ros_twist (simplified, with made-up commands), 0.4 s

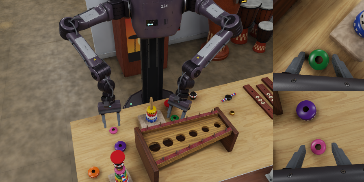R 591 -306 50, 43 2 -90, 4 -100 0, 60. L 570 23 16, 32 -28 -91, -66 -75 0, 63. Base. Camera 1420 -218 1085, -71 4 -70, 10 99 -5

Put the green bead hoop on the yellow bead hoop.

right_twist: {linear: {x: 0.001, y: 0.000, z: -0.001}, angular: {x: 0.00, y: 0.00, z: 0.00}}
right_gripper: {position: 0.060}
left_twist: {linear: {x: 0.001, y: -0.001, z: 0.001}, angular: {x: 0.00, y: 0.00, z: 0.00}}
left_gripper: {position: 0.033}
cmd_vel: {linear: {x: 0.000, y: 0.000}, angular: {z: 0.000}}
